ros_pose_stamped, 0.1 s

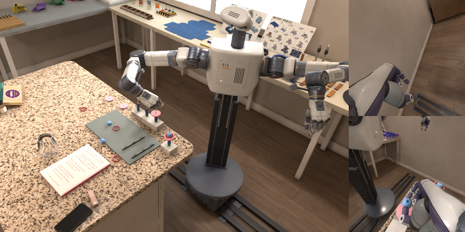R 307 -386 152, -45 15 -88, 32 95 0, 11, tips 17 28 107, 18 64 108, 6 44 67, -10 41 59, -22 40 54. L 490 350 281, 0 0 -100, -97 -25 0, 14, tips 15 -26 125, 15 -67 125, 6 -43 74, -10 -40 66, -21 -39 60. Base. Camera 1521 -50 1072, -77 -15 -62, -21 98 3
right_pose: {position: {x: 0.3070, y: -0.3861, z: 0.1522}, orientation: {x: -0.155, y: -0.958, z: -0.039, w: 0.239}}
right_gripper: {position: 0.0105}
right_thumb: {thumb_x: 0.0170, thumb_y: 0.0284, thumb_z: 0.1066}
right_index: {index_x: 0.0180, index_y: 0.0643, index_z: 0.1078}
right_middle: {middle_x: 0.0064, middle_y: 0.0435, middle_z: 0.0671}
right_ring: {ring_x: -0.0097, ring_y: 0.0409, ring_z: 0.0594}
right_little: {little_x: -0.0216, little_y: 0.0402, little_z: 0.0542}
left_pose: {position: {x: 0.4902, y: 0.3503, z: 0.2808}, orientation: {x: 0.792, y: -0.611, z: 0.000, w: 0.002}}
left_gripper: {position: 0.0143}
left_thumb: {thumb_x: 0.0150, thumb_y: -0.0261, thumb_z: 0.1245}
left_index: {index_x: 0.0152, index_y: -0.0673, index_z: 0.1251}
left_middle: {middle_x: 0.0061, middle_y: -0.0435, middle_z: 0.0741}
left_ring: {ring_x: -0.0098, ring_y: -0.0404, ring_z: 0.0664}
left_little: {little_x: -0.0210, little_y: -0.0395, little_z: 0.0595}
base: {forward: 0.0000, left: 0.0000, turn_left: 0.000}

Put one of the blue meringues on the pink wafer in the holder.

right_pose: {position: {x: 0.3062, y: -0.3865, z: 0.1435}, orientation: {x: -0.158, y: -0.959, z: -0.029, w: 0.235}}
right_gripper: {position: 0.0000}
right_thumb: {thumb_x: 0.0172, thumb_y: 0.0304, thumb_z: 0.1057}
right_index: {index_x: 0.0180, index_y: 0.0614, index_z: 0.1065}
right_middle: {middle_x: 0.0063, middle_y: 0.0435, middle_z: 0.0671}
right_ring: {ring_x: -0.0097, ring_y: 0.0410, ring_z: 0.0595}
right_little: {little_x: -0.0210, little_y: 0.0399, little_z: 0.0546}
left_pose: {position: {x: 0.4903, y: 0.3503, z: 0.2808}, orientation: {x: 0.792, y: -0.611, z: 0.000, w: 0.002}}
left_gripper: {position: 0.0140}
left_thumb: {thumb_x: 0.0149, thumb_y: -0.0260, thumb_z: 0.1245}
left_index: {index_x: 0.0151, index_y: -0.0669, index_z: 0.1250}
left_middle: {middle_x: 0.0060, middle_y: -0.0437, middle_z: 0.0743}
left_ring: {ring_x: -0.0101, ring_y: -0.0397, ring_z: 0.0657}
left_little: {little_x: -0.0207, little_y: -0.0397, little_z: 0.0593}
base: {forward: -0.0001, left: -0.0001, turn_left: 0.000}
